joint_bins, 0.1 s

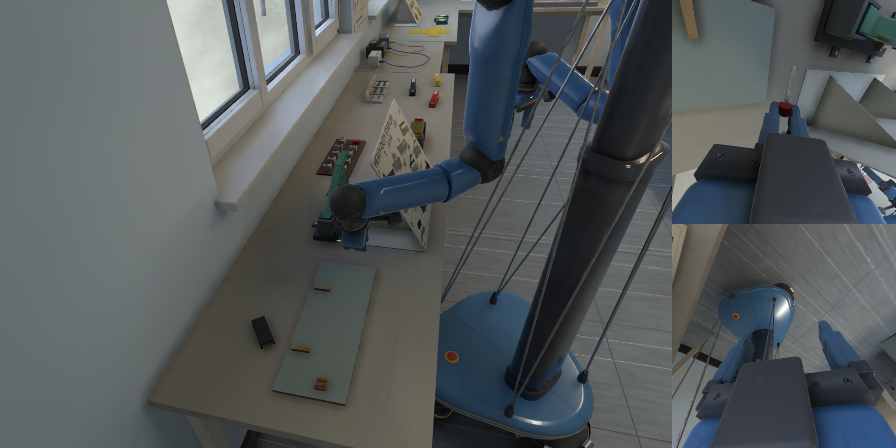R joints 8 -27 137 0 -111 -8, 260 -241 918, 0 0 -100, 0 -100 0, 94. L joints 77 -10 106 25 -113 -31, 215 415 841, 31 -38 -87, 56 -66 49, 16. Torso joints 741. Base. Camera -397 892 1501, 66 -44 -61, -59 -81 -6

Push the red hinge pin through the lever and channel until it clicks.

128 128 128 128 128 128 255 115 126 127 139 135 142 18 128 128 128 128
